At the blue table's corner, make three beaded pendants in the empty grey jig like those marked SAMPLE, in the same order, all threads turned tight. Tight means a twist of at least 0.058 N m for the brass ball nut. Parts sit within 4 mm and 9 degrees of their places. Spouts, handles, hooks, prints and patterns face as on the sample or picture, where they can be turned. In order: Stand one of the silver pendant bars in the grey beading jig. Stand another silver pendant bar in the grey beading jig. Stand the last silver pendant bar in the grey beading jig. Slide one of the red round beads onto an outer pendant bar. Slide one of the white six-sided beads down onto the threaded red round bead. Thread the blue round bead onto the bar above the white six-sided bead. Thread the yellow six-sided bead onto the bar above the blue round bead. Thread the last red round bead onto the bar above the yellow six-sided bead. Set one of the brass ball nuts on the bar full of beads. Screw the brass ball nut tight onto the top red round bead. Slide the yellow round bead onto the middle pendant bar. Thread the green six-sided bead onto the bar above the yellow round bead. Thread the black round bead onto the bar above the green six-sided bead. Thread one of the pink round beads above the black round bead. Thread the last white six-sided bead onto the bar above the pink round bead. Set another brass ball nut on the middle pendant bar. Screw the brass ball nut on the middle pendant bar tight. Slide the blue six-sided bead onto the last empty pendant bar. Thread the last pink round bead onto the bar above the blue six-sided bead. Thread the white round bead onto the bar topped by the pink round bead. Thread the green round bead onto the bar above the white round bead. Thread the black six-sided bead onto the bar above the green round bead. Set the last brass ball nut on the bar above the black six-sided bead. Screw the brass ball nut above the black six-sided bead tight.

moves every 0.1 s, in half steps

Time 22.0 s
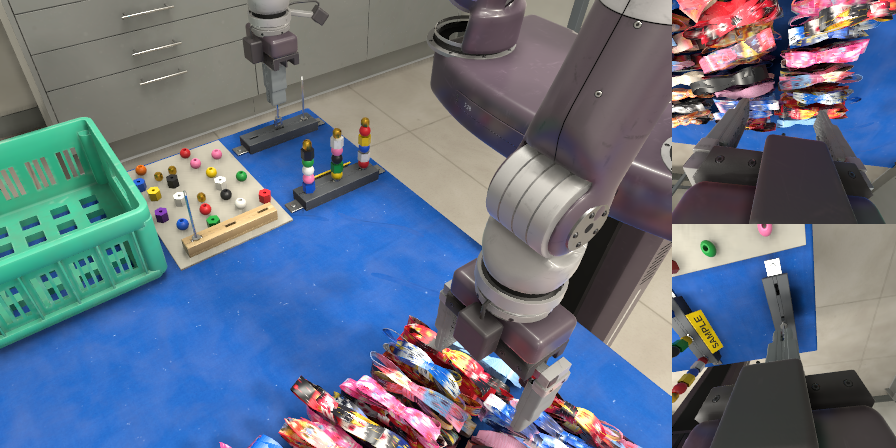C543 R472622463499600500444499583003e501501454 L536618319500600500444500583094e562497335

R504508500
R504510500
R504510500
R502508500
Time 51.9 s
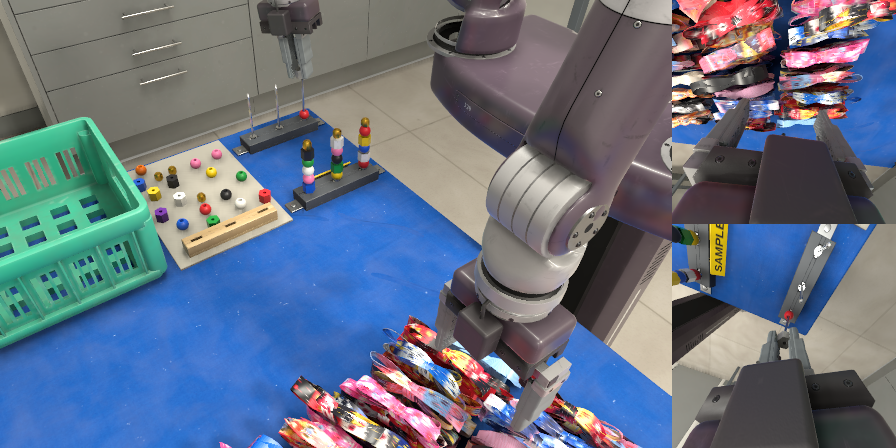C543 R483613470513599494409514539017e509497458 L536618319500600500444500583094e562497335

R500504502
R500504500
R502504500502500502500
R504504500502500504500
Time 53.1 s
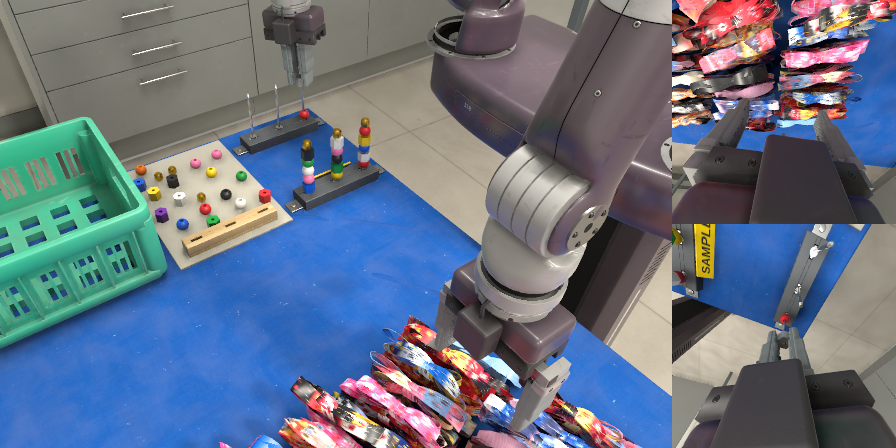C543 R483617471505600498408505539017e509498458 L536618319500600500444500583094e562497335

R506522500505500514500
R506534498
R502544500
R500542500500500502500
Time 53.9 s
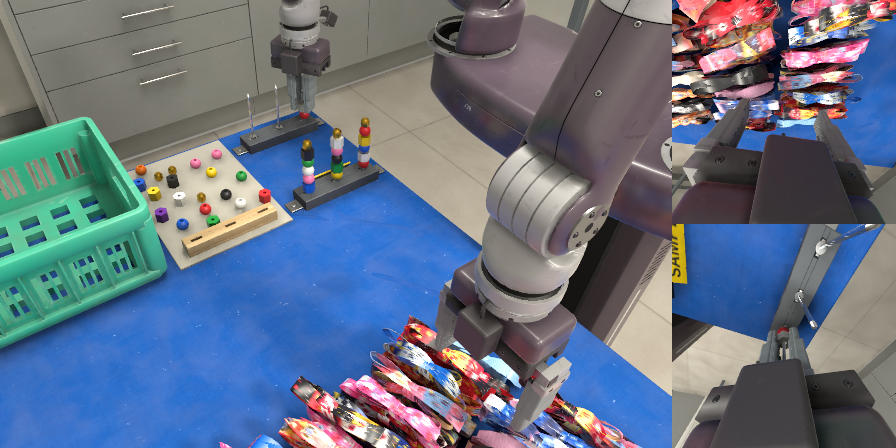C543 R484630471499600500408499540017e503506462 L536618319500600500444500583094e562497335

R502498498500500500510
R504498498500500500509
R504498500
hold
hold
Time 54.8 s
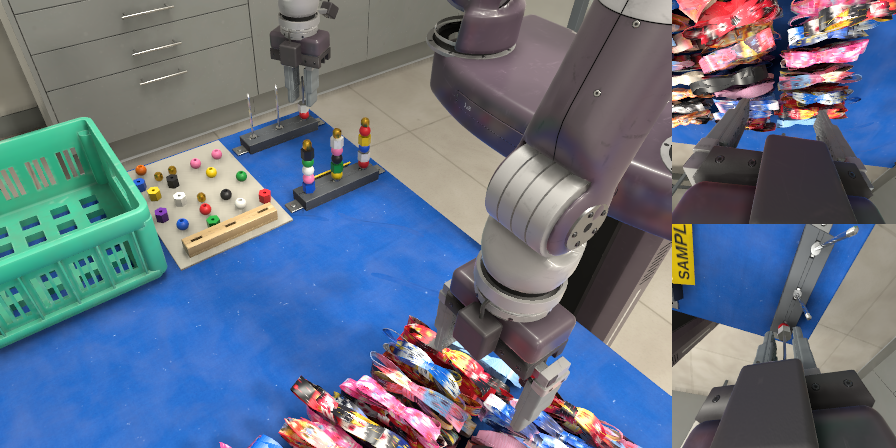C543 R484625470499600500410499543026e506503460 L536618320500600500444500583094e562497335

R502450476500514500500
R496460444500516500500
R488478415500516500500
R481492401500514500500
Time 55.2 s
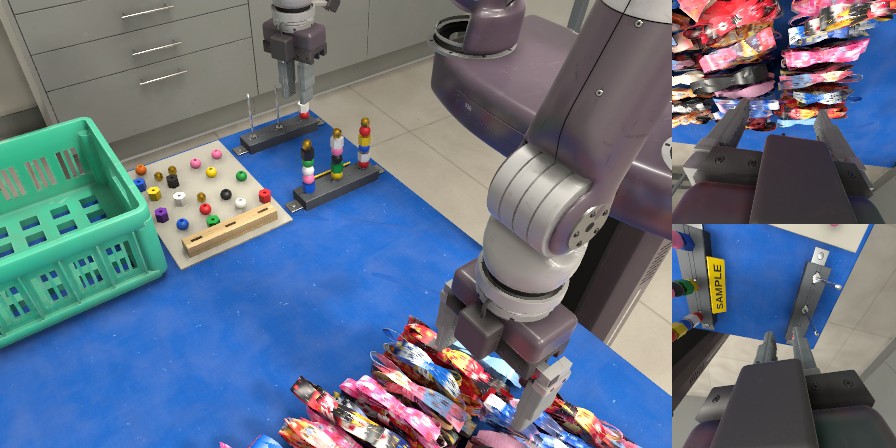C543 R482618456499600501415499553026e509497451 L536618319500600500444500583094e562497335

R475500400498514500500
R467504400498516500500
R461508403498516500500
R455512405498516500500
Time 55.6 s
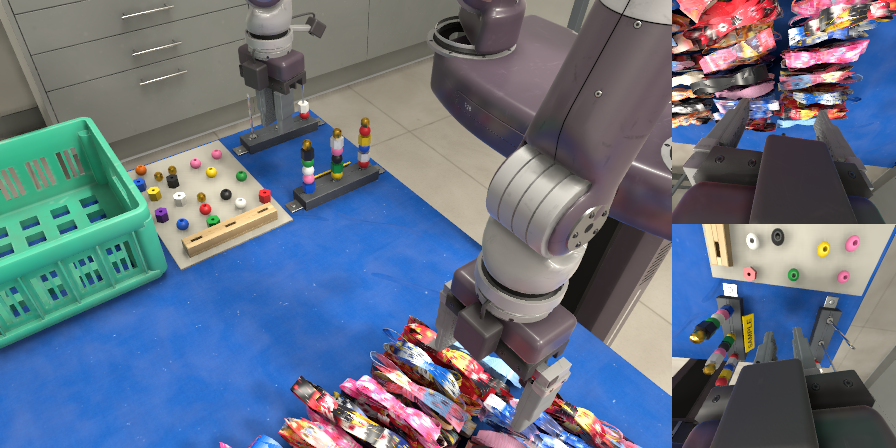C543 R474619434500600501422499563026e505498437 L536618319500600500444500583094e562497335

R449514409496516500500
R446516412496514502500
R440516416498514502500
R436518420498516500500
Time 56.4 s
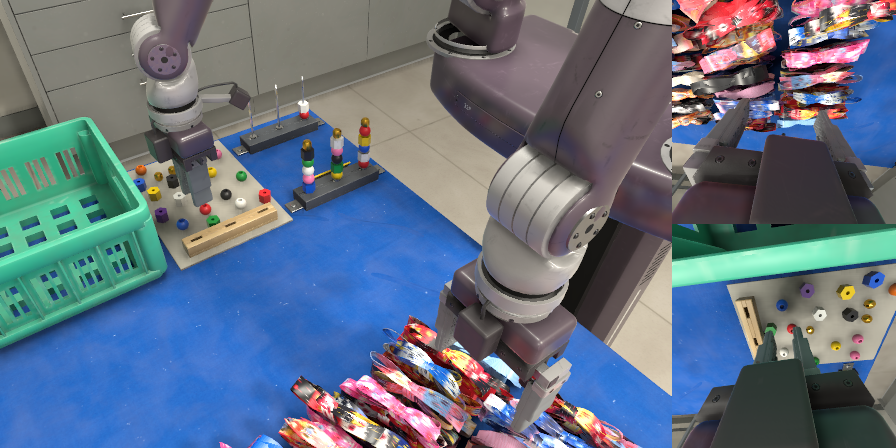C543 R445628401500600501439500579026e489517417 L536618319500600500444500583094e562497335

R460522473498516502500
R479518487498510502500
R494514496498504502500
R498506500498502502500
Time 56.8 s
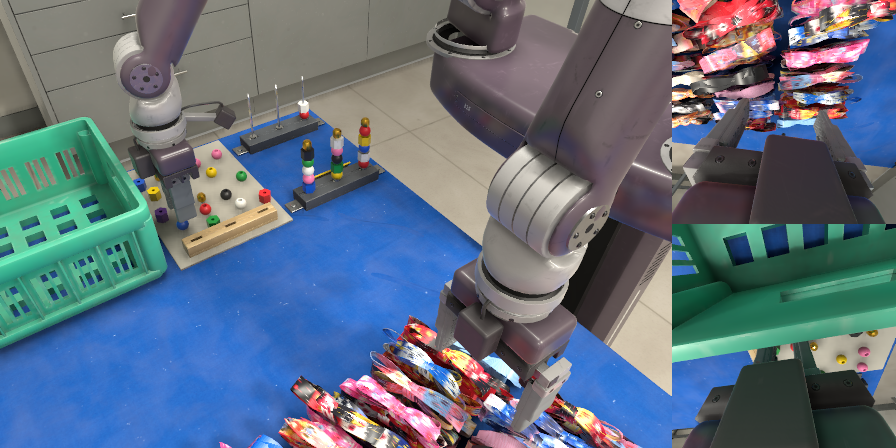C543 R441632398500600500444500583026e485523415 L536618319500600500444500583094e562497335

hold
R502498500
hold
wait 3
R502510500
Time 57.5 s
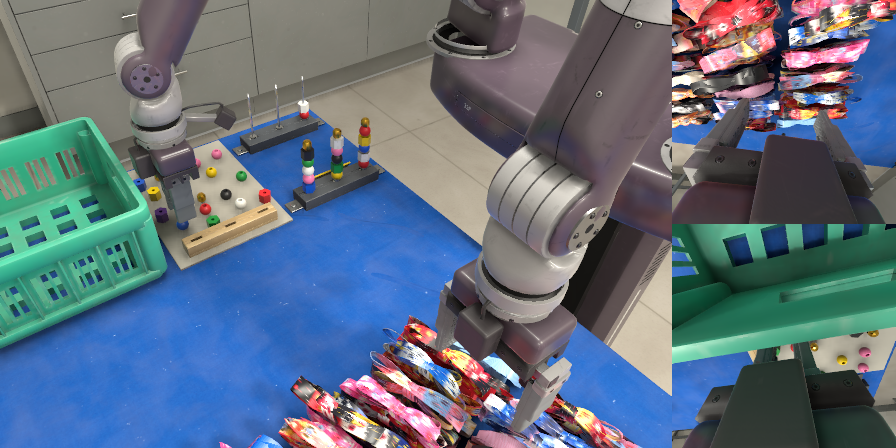C543 R441632398499600500444500583026e485523415 L536618319500600500444500583094e562497335

R502522502
R502526502
R502524500
R502516500
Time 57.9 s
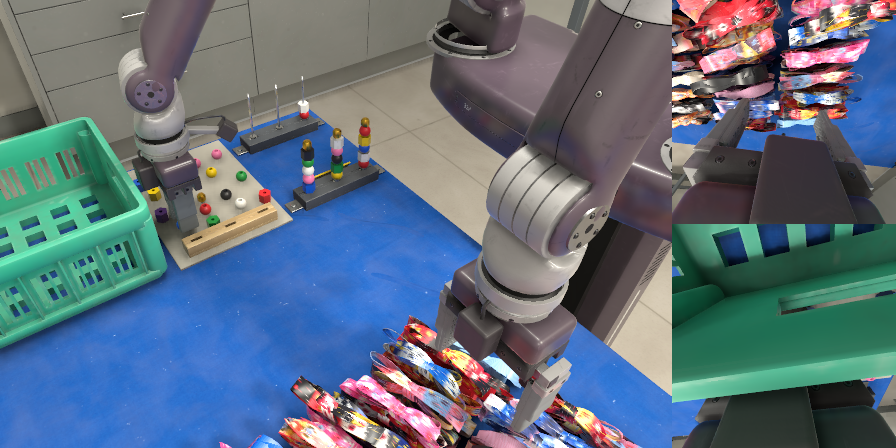C543 R441637398500600500444500583026e484527415 L536618319500600500444500583094e562497335

R502508500
hold
hold
R502498502500500500474
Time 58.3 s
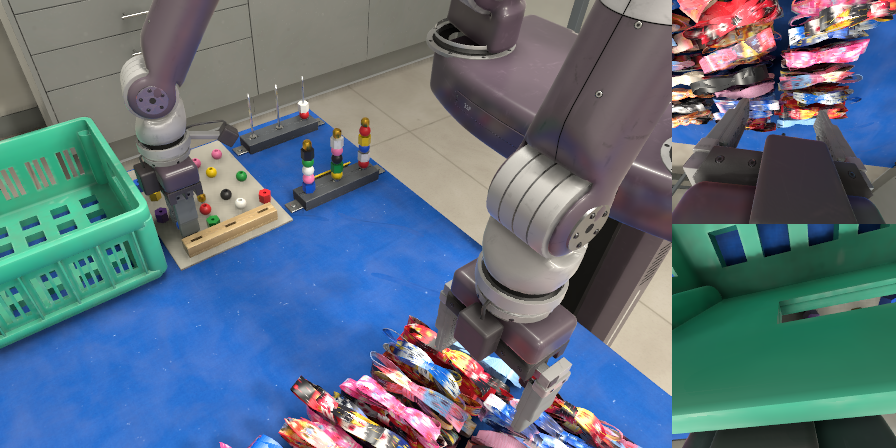C543 R441639398499600500444500583026e483528414 L536618319500600500444500583094e562497335

hold
hold
hold
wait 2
R507484508
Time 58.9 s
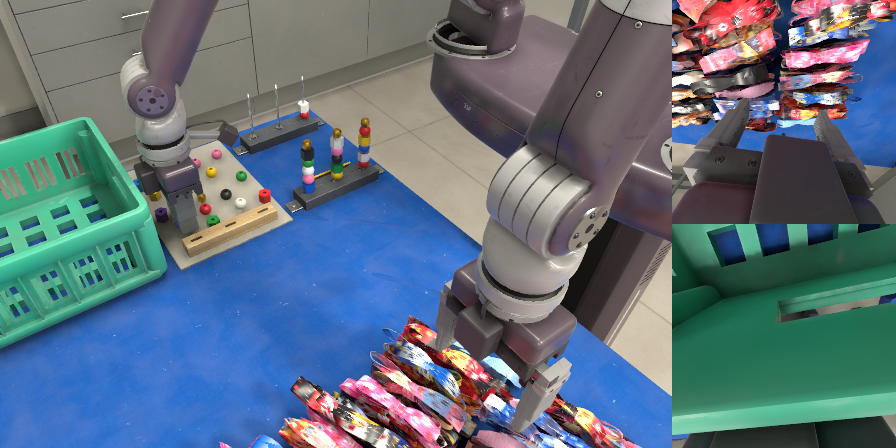C543 R441639399500600500444500583018e483528414 L536618319500600500444500583094e562497335

R513468519
R529454544
R543448567
R550448579
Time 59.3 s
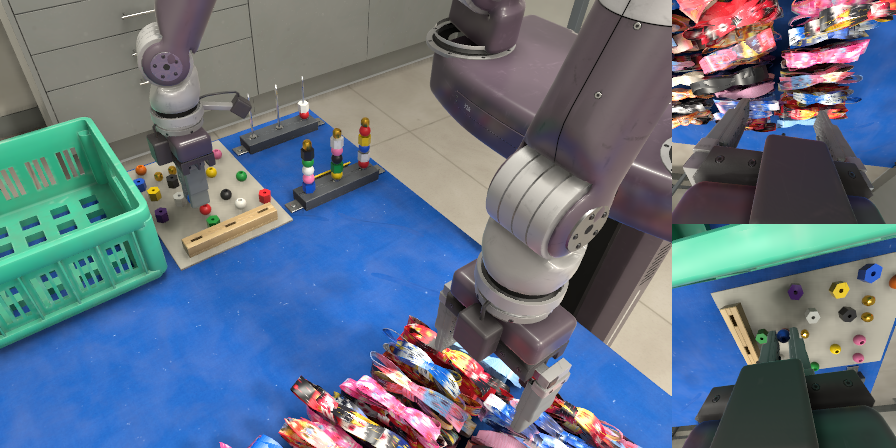C543 R446630408499600499444500583018e488517421 L536618319500600500444500583094e562497335

R552452582
R552458584
R554462586
R554462586
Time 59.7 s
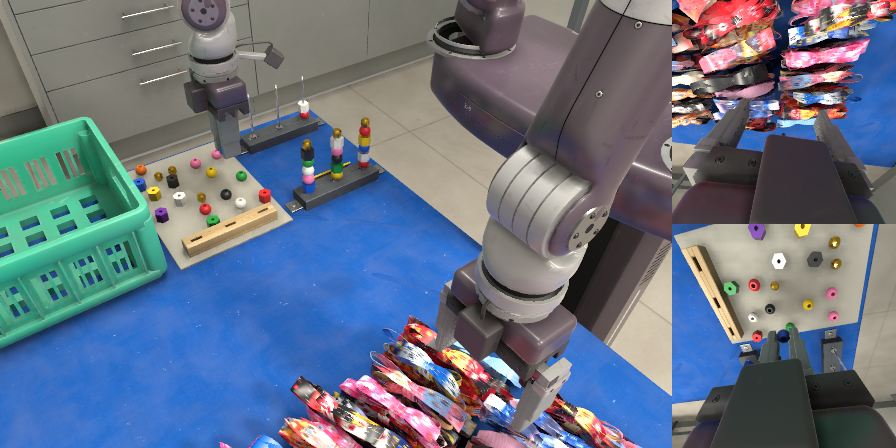C543 R458621426499600499444500583018e496505432 L536618319500600500444500583094e562497335

R554464586
R554466588
R556468588
R556470588e537468545 Le502500500
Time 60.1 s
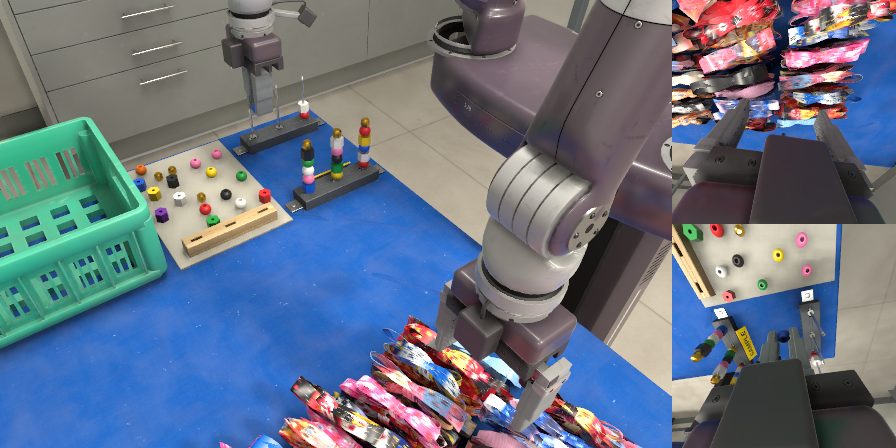C543 R469613445499600499444500583018e506497443 L536618319500600500444500583094e562497335

R556472588
R555476590
R554480586
R545488569
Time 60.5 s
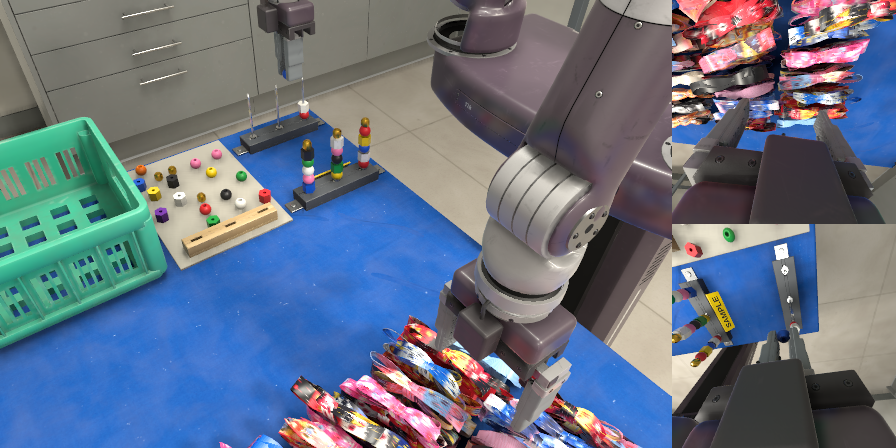C543 R481608465499600499444500583018e515491452 L536618319500600500444500583094e562497335

R531498548
R518506527
R507510510
R502506502
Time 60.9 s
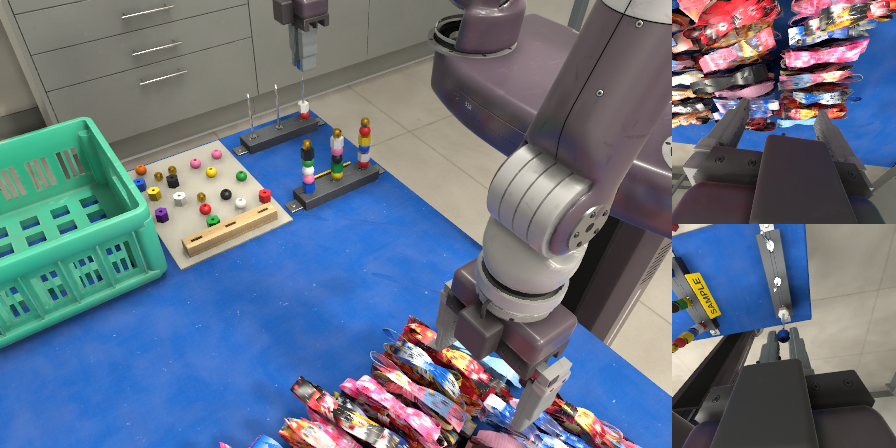C543 R485609471500600500444500583018e516492456 L536618320500600500444500583094e562497335

hold
hold
hold
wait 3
R502508500
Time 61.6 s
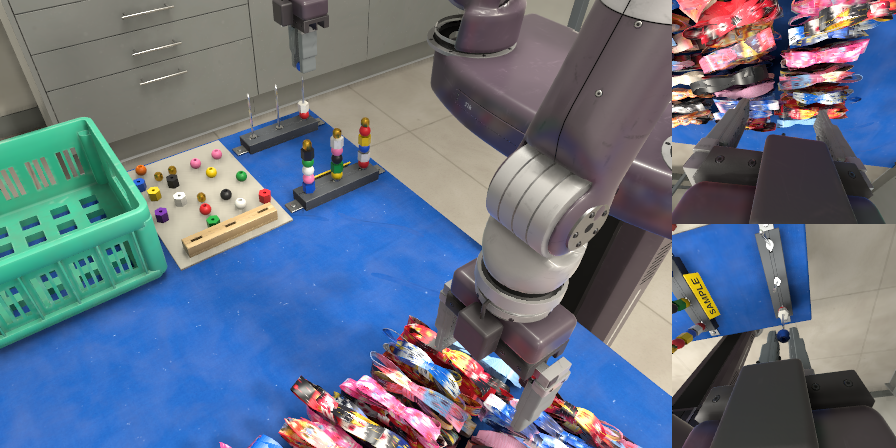C543 R485610471500600500444500583017e516492456 L536618319500600500444500583094e562497335

R502516498
R502518500
R502520500
R502530500
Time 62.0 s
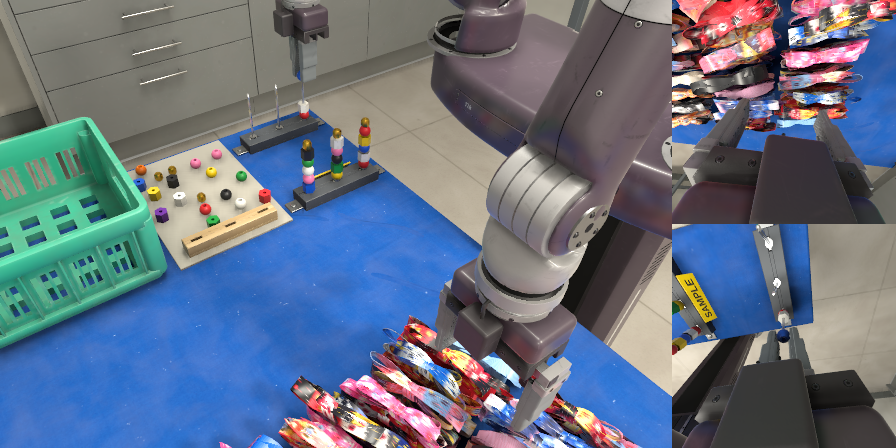C543 R485615471500600500444500583017e513495458 L536618319500600500444500583094e562497335

R502538500
R502544500
R502542500
R502528500
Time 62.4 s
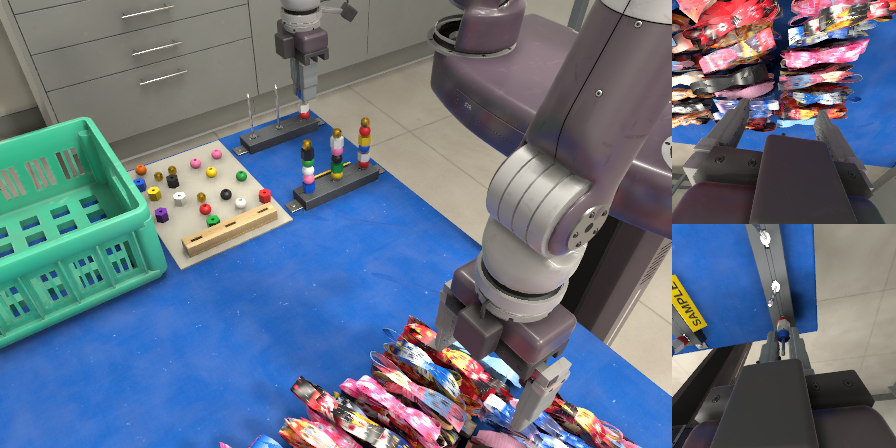C543 R485625471500600500444500583017e507501461 L536618320500600500444500583094e562497335

R502514500
hold
R504500498500500502510
R502498500500500502509
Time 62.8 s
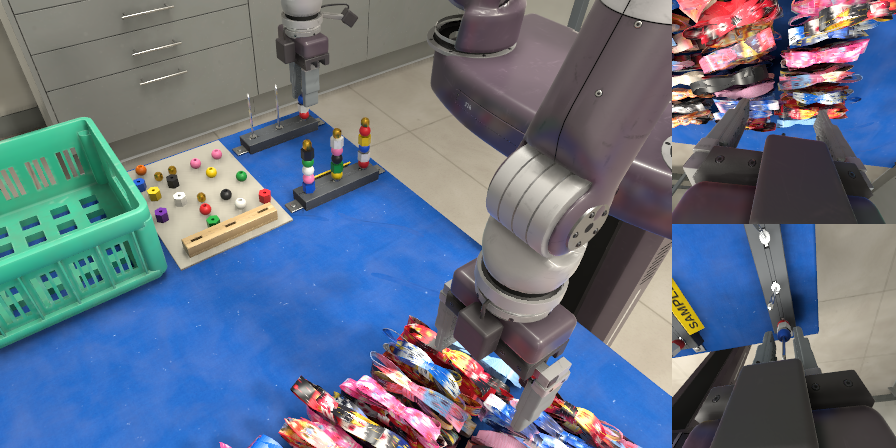C543 R485626471499600500444499583027e506503461 L536618319500600500444500583094e562497335

R502498500
hold
hold
hold
R502478500500496500500
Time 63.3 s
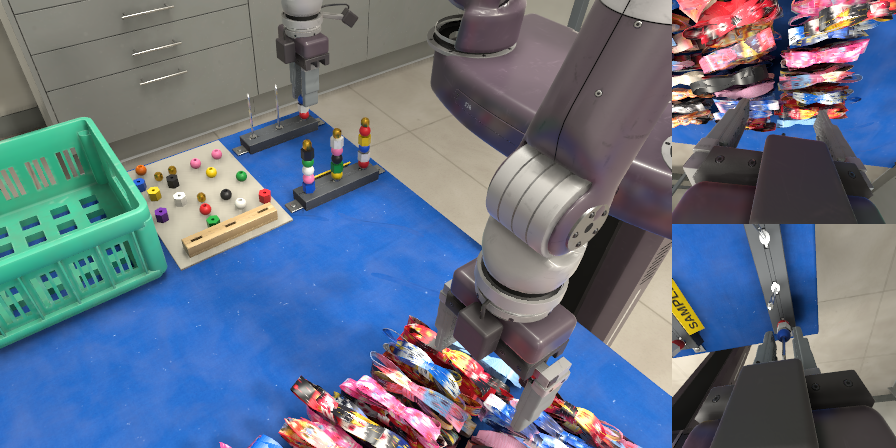C543 R485626471499600500444499583026e506503461 L536618319500600500444500583094e562497335

R500456498498494500500
R487434485498490502500
R470424468498486502500
R446440450496484502500
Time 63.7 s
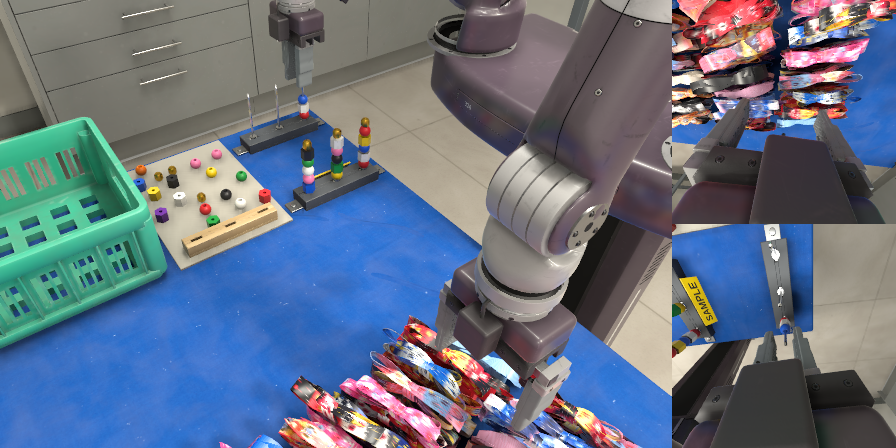C543 R481613468498600499438499578026e512494455 L536618320500600500444500583094e562497335

R429466433496484502500
R421490427496484502500
R418506426496486502500
R418516426496486502500
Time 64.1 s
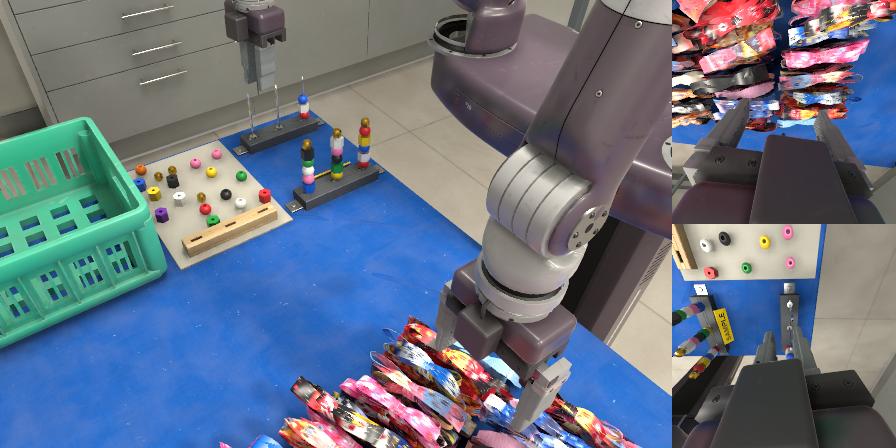C543 R464610453497600497429500571026e506496447 L536618319500600500444500583094e562497335

R420522423494484504500
R420528425494484504500
R423532427496484504500
R423536427496484504500
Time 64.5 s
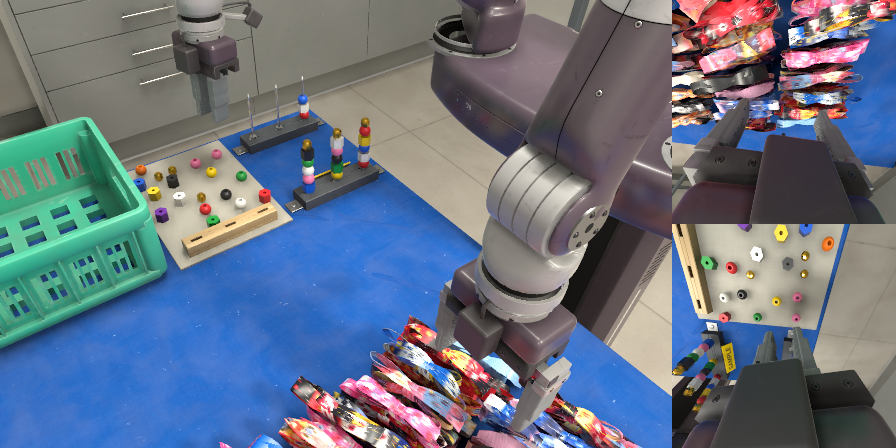C543 R447616437496600494421501562026e494505440 L536618319500600500444500583094e562497335

R425540427496486504500
R427544429496486504500
R431546435494484506500
R446542448494484506500
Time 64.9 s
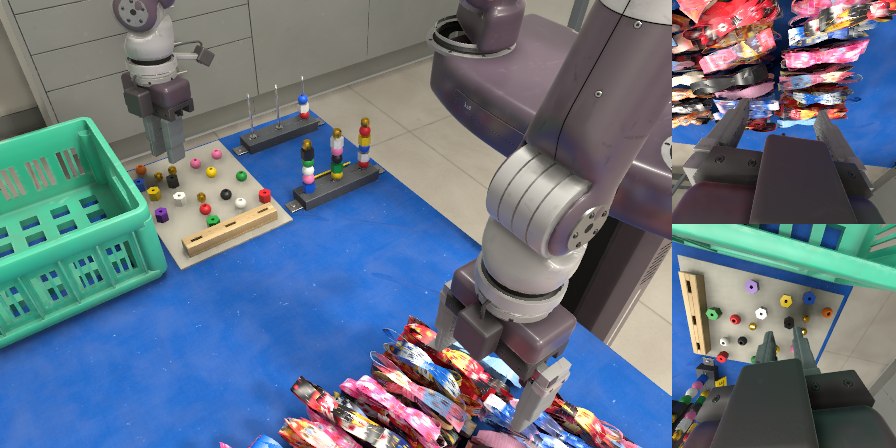C543 R430625422495599491415500552026e483519432 L536618319500600500444500583094e562497335

R463536465496486504500
R480524479496490504500
R495516492498494502500
hold
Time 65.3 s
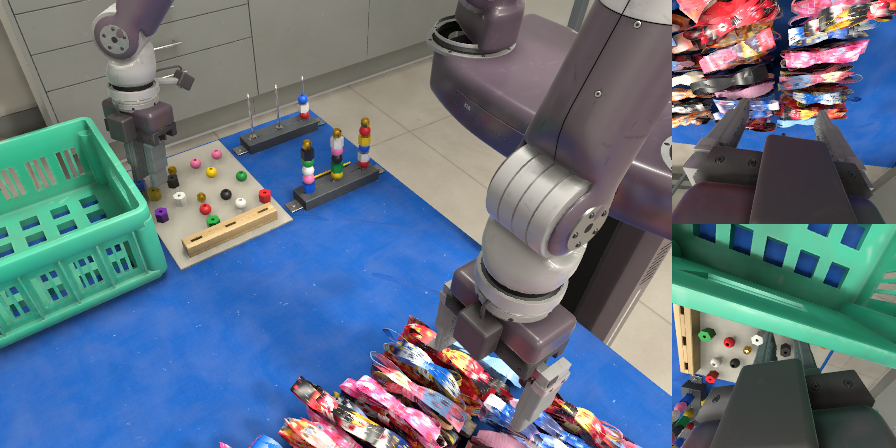C543 R425631417495599489411500545026e479527430 L536618319500600500444500583094e562497335

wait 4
R502498500
hold
hold
R502510500
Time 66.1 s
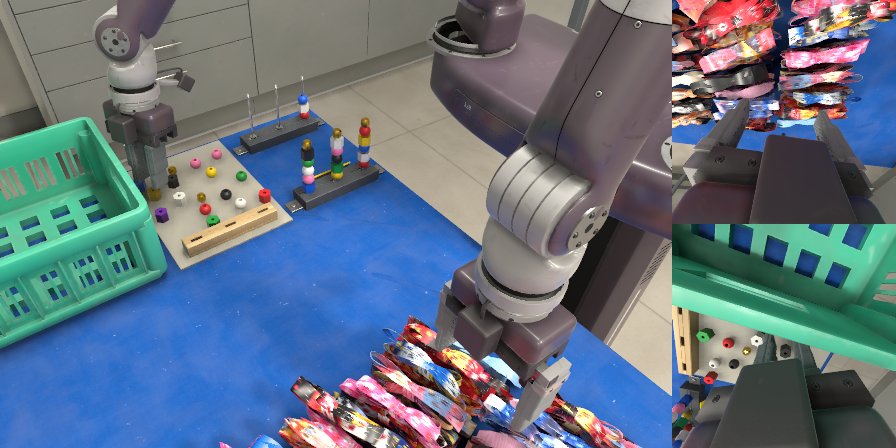C543 R425631417494599489411500545026e479527430 L536618319500600500444500583094e562497335

R502522500
R502526500
R502524502
R502516502
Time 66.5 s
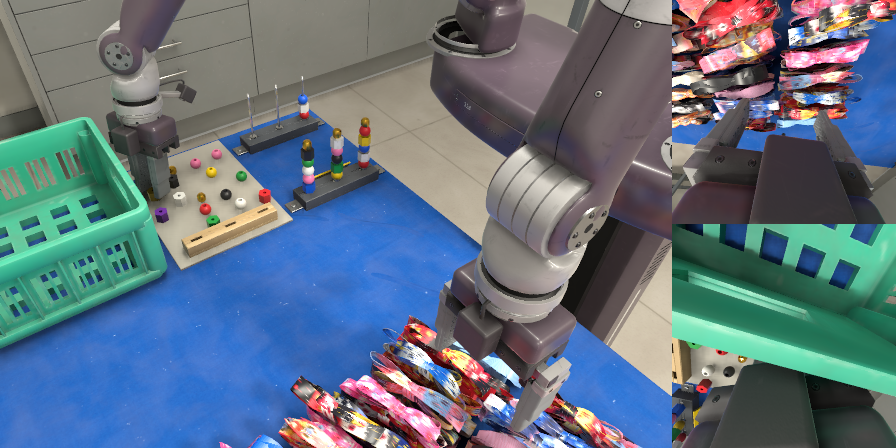C543 R424637417494599489411500545026e477532430 L536618319500600500444500583094e562497335

R502508500500500502500
hold
R504498500
hold
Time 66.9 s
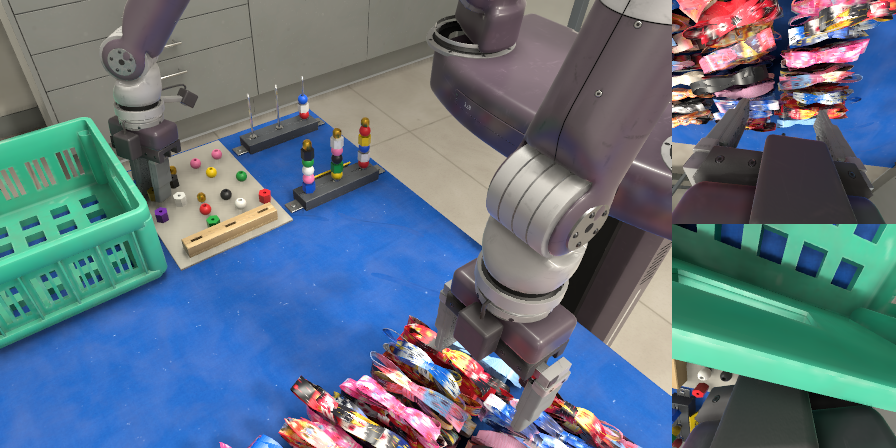C543 R425638417494599489411499545026e477532430 L536618319500600500444500583094e562497335

R502498500
R502498500500500500474
hold
hold
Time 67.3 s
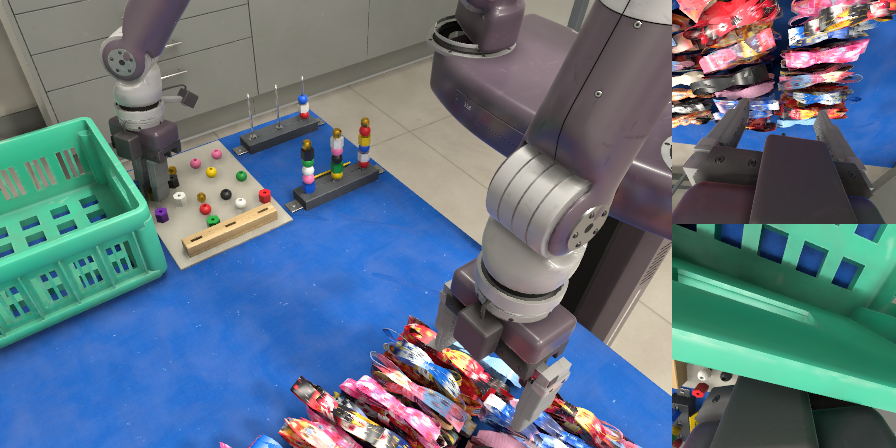C543 R425639417494599489411499545017e477532430 L536618319500600500444500583094e562497335

hold
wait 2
R506480504
R513462509498498498500
R532444526498498496500
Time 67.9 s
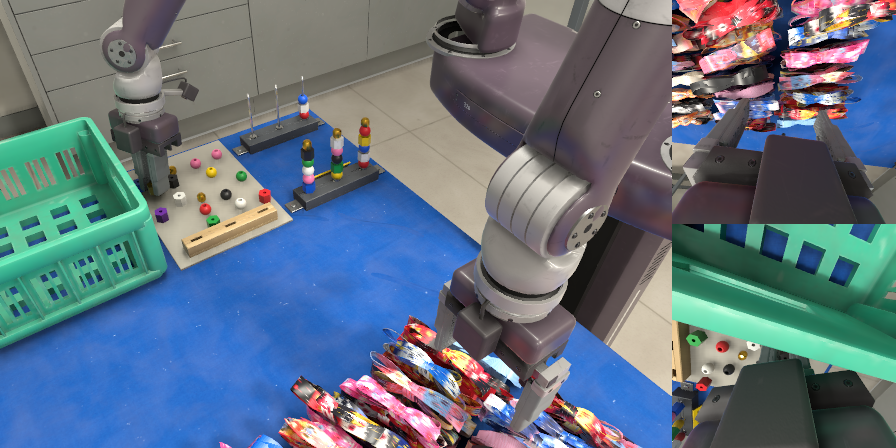C543 R426635418494599488410500545017e478529431 L536618319500600500444500583094e562497335

R549434543498498496500
R562434554500498494500
R568442559500498494500
R573450563500496494500
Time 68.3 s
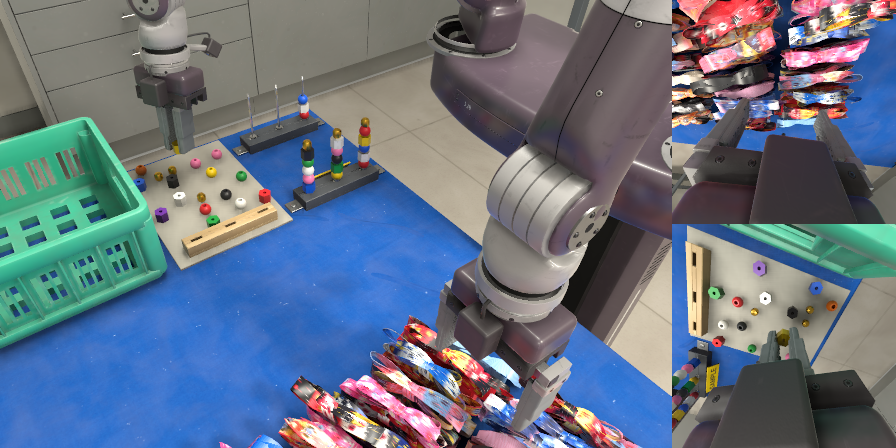C543 R438621429496599487410502543017e487513438 L536618320500600500444500583094e562497335

R573454567500496494500
R575460567498498494500
R577464567498498494500
R579466569500498494500
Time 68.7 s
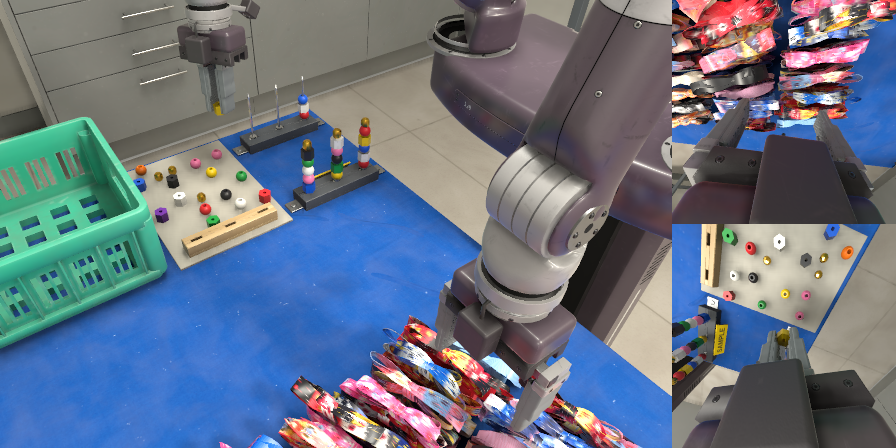C543 R454613443500599485409506541017e498502446 L536618319500600500444500583094e562497335

R579468571500496494500
R579474571500496494500
R579480571500498494500
R579486571500498494500
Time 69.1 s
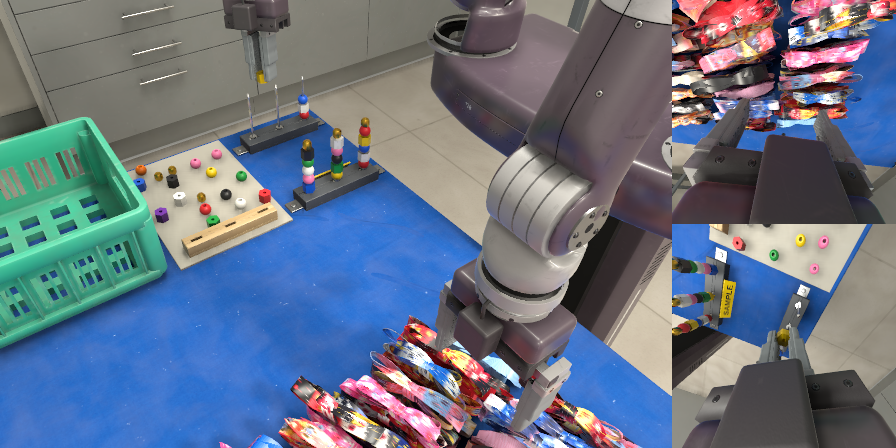C543 R470607459503599484409509540017e509496454 L536618319500600500444500583094e562497335

R577494569500496494500
R560508552500496494500
R540518533500498494500
R521518517
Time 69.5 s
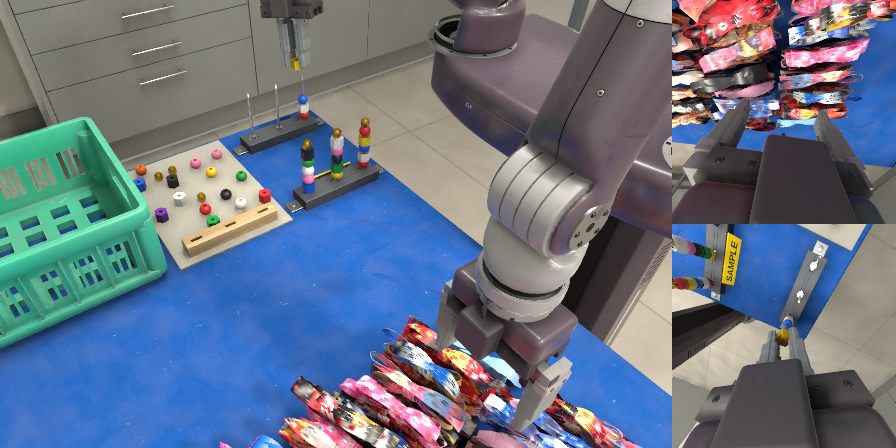C543 R483608471507598483408513537017e513495461 L536618320500600500444500583094e562497335

R506514506
R502506500
hold
hold
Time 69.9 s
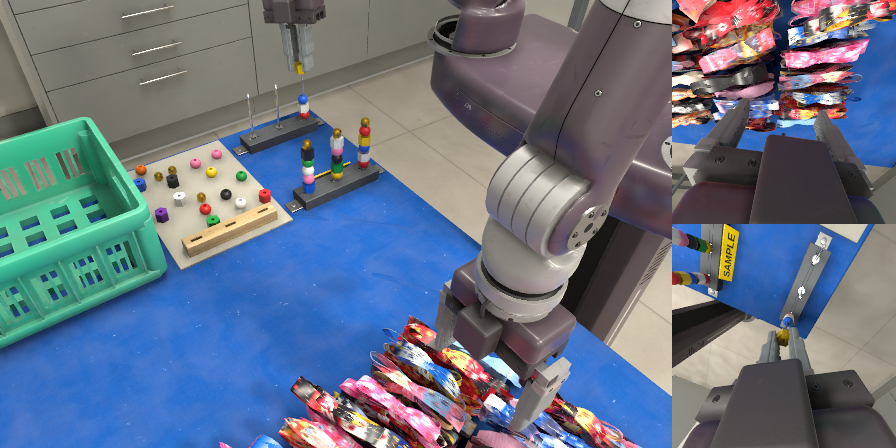C543 R484610471508598483408513537017e512496461 L536618319500600500444500583094e562497335

R504498500500500498500
hold
hold
hold
R502500498
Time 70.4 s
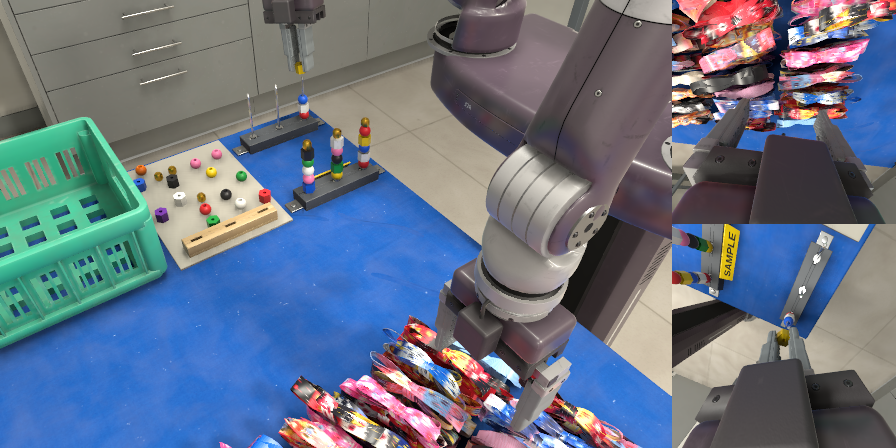C543 R484610471509598483408514537017e512496462 L536618320500600500444500583094e562497335

R502506498
R504508498
R504508500
R502508500
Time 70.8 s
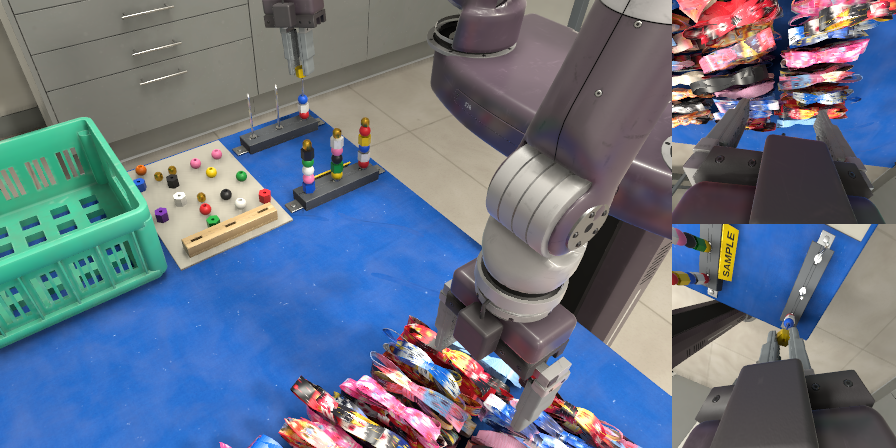C543 R484612471509598483408514537017e511497462 L536618320500600500444500583094e562497335

R498506500
R498504500
R498504502
R500506502
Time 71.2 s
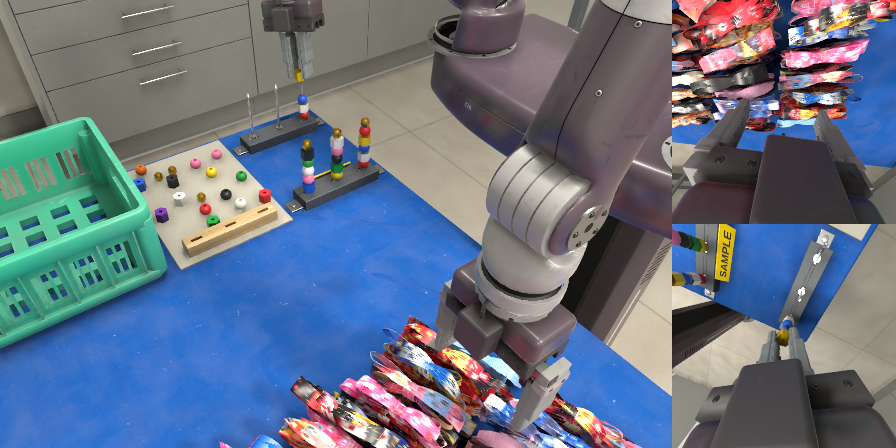C543 R483614471509598483408514537017e510499463 L536618319500600500444500583094e562497335

R502506500502500504500
R504504500502500506500
hold
hold
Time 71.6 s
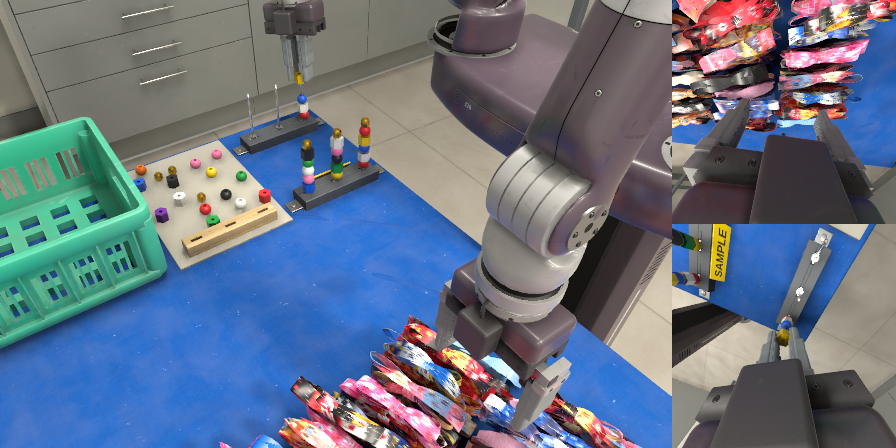C543 R483615471506599484408512538017e510499463 L536618319500600500444500583094e562497335

hold
R502504498503500508500
R504510496505500514500
R506514498505500516500
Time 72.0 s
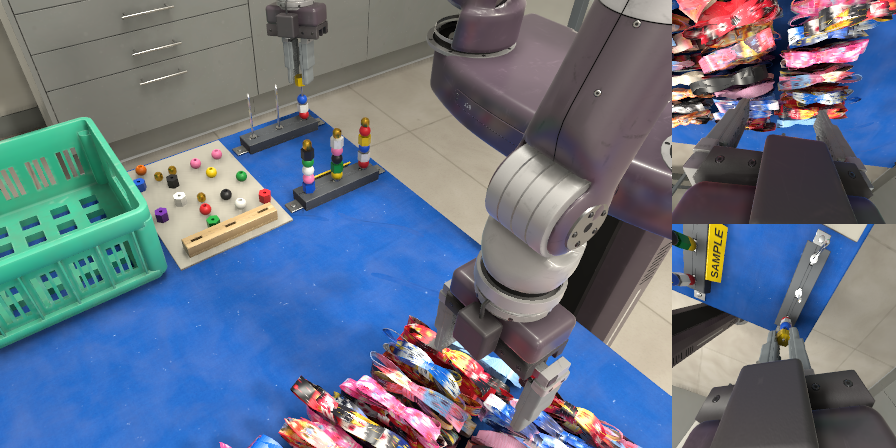C543 R483617471501599486408506538017e511499462 L536618320500600500444500583094e562497335

R506518500505500514500
R506518500
R504514500502500502500
R502510500
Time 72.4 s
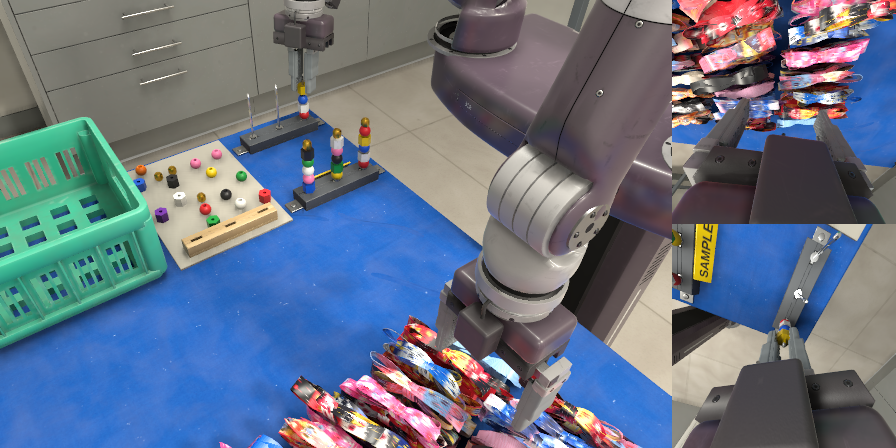C543 R484621471495599489407500538017e511501463 L536618320500600500444500583094e562497335

R500506500
R502502500500500502500
R504500500500500502510
R502498500500500500509
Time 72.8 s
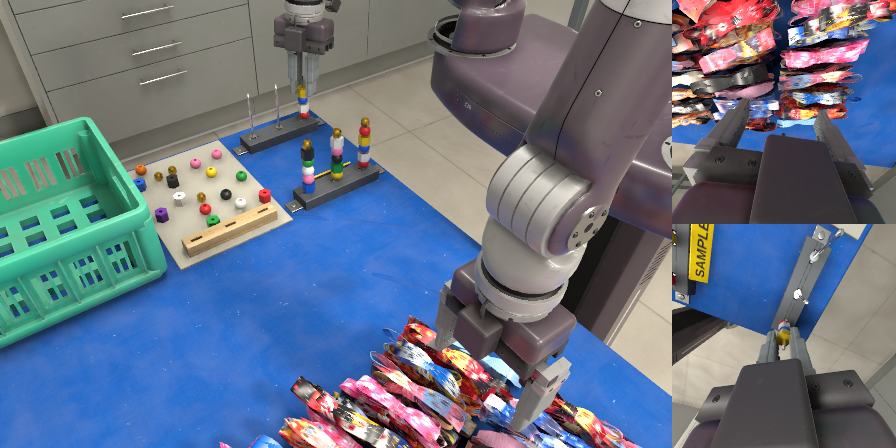C543 R484622471495599489407499538027e511501463 L536618319500600500444500583094e562497335

hold
hold
hold
R504498498
hold
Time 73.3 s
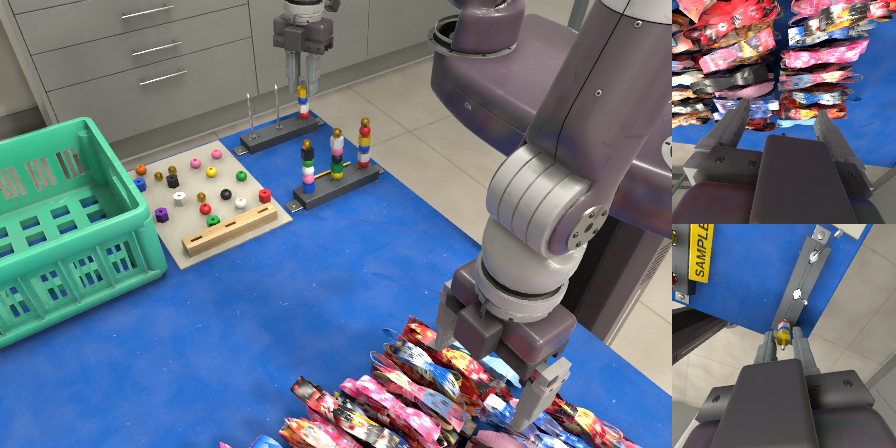C543 R484622471495599489407500538026e511501463 L536618320500600500444500583094e562497335

R502498500
hold
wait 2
R502482500502498500500
R502462496502496500500
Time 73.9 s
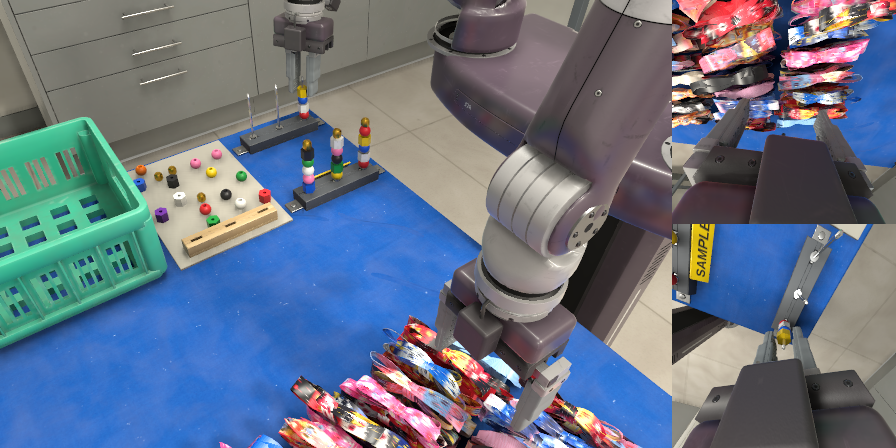C543 R484621471495599489407499537026e512500462 L536618320500600500444500583094e562497335

R495450480502494500500
R481448463502490500500
R468464440504490500500
R456486419504490500500
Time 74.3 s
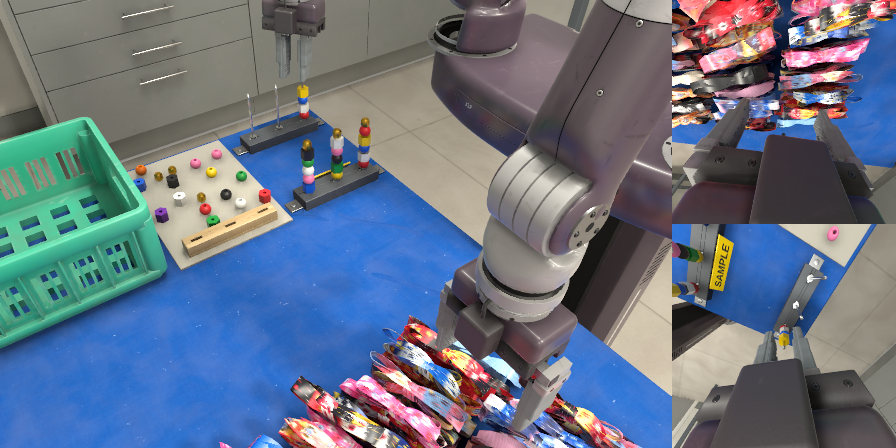C543 R480611463496600492405499531026e514494454 L536618320500600500444500583094e562497335

R450504411502490500500
R450512411502490500500
R452518413502490500500
R452524413502490500500
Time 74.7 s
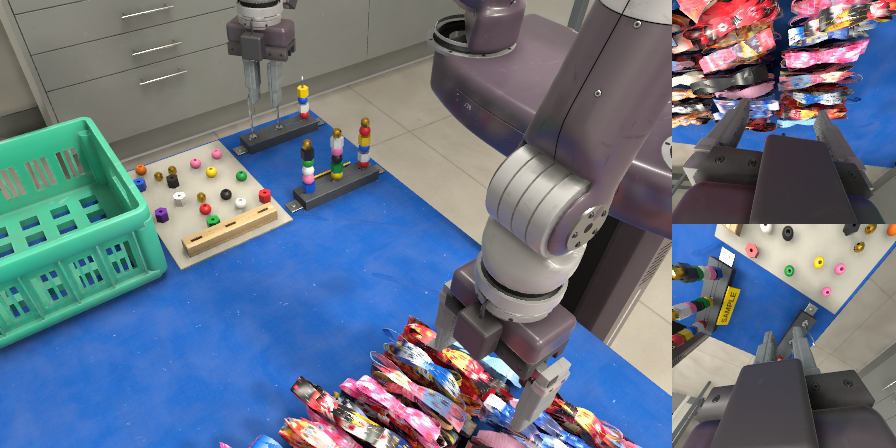C543 R468613444497600494403499524026e506497443 L536618319500600500444500583094e562497335

R452526413500490500500
R454528413500490500500
R454532415502490502500
R454536415502490502500
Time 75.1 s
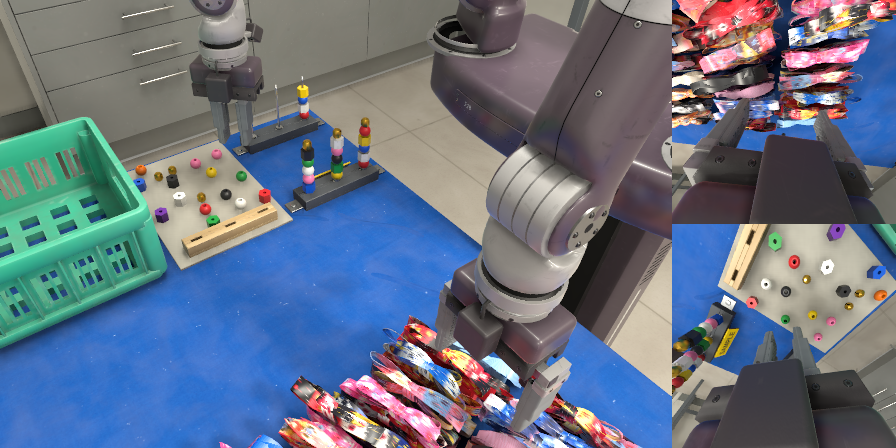C543 R458620425499600497401499516026e497504432 L536618319500600500444500583094e562497335

R454540417502490500500
R458542423502492500500
R468538442502492502500
R481530463502490502500
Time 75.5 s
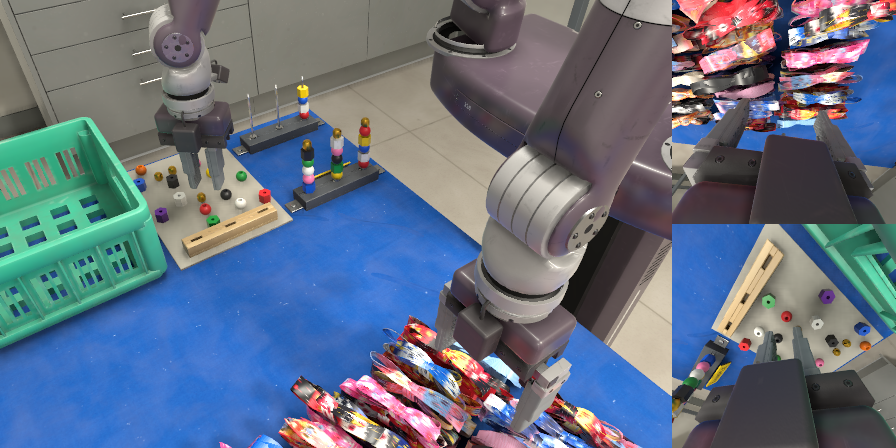C543 R449629409500600500400500510026e489515421 L536618319500600500444500583094e562497335

R491520481
R498514494
R502506500498498500500
hold
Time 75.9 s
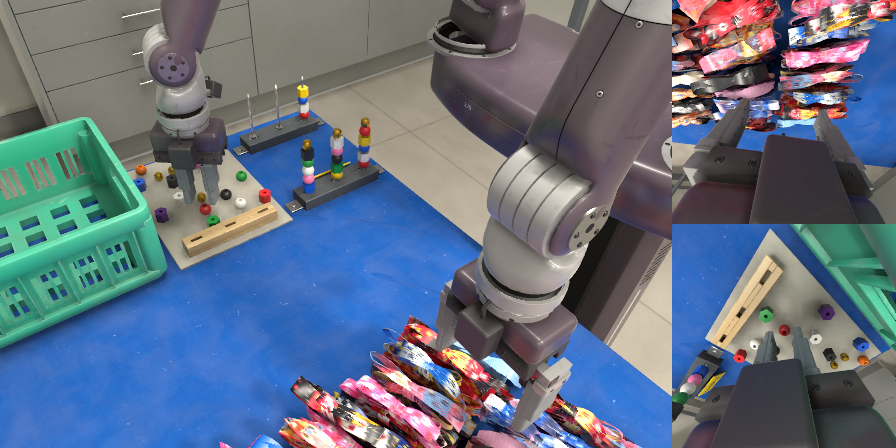C543 R447632406499600500400499506026e487519419 L536618319500600500444500583094e562497335

hold
hold
hold
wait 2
R502510502
